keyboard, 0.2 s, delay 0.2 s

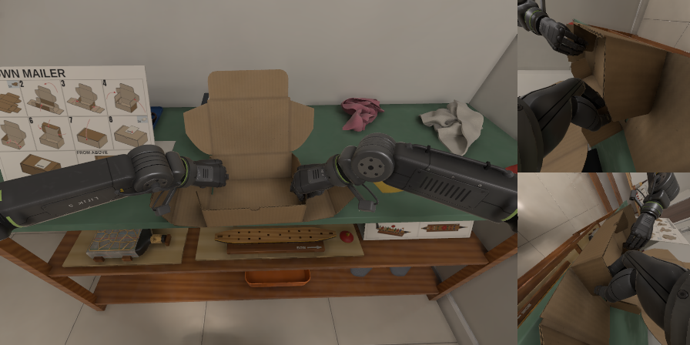R 108 446 360, 0 94 34, -100 0 1, 0, tips 13 32 104, 19 42 106, 4 41 105, -11 39 102, -23 40 92. L -110 447 409, -5 78 63, -100 -3 -4, 0, tips 9 -32 103, 16 -44 105, 3 -42 106, -11 -40 103, -24 -41 92. Base. Head -2 45. Camera 488, 0 71 70, 100 0 0

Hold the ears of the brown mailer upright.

R> index -1 -1 -1 L> a5 r3 w7 k7 l1 index 1 -1 0
